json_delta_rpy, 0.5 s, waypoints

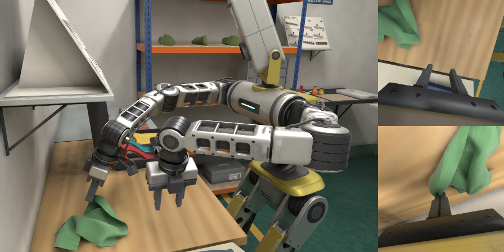R 632 -8 64, 36 -14 -92, 37 93 1, 2. L 471 198 123, -3 -29 -96, -99 10 0, 43. Base. Camera 710 824 531, -40 -87 -30, -91 41 2

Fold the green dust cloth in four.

{"right": {"position": {"x": -57.8, "y": -26.0, "z": 34.6}, "rotation": {"roll": 6.2, "pitch": 16.1, "yaw": -31.0}}, "left": {"position": {"x": -0.1, "y": 0.0, "z": -0.3}, "rotation": {"roll": 0.0, "pitch": -0.1, "yaw": -0.1}}, "base": {"forward": 0.1, "left": 0.0, "turn_left": 0.0}}
